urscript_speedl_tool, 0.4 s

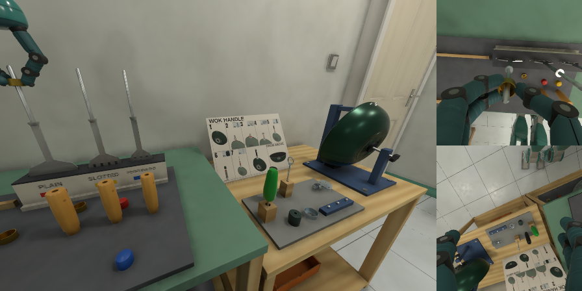R 296 -174 129, 0 100 -1, -100 0 0, 126, tips 0 -75 146, 12 74 147, -12 74 147. L -419 -26 332, -4 100 0, 93 3 37, 13, tips 0 15 145, 12 -15 146, -12 -16 146. Base. Camera 280, 0 35 94, 100 0 0

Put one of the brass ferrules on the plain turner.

speedl(in_tool([0.000, 0.000, 0.000, 0.00, 0.00, 0.00]), a=5) # right
rq_move(0) # right
set_thumb([0.000, 0.000, 0.000]) # right
set_index([0.000, 0.000, 0.000]) # right
set_middle([0.000, 0.000, 0.000]) # right
speedl(in_tool([-0.001, 0.005, 0.129, 0.00, 0.00, 0.00]), a=5) # left
rq_move(255) # left
set_thumb([0.000, 0.005, 0.003]) # left
set_index([0.000, -0.004, 0.002]) # left
set_middle([0.000, -0.003, 0.002]) # left
set_base([0.000, 0.000, 0.000])
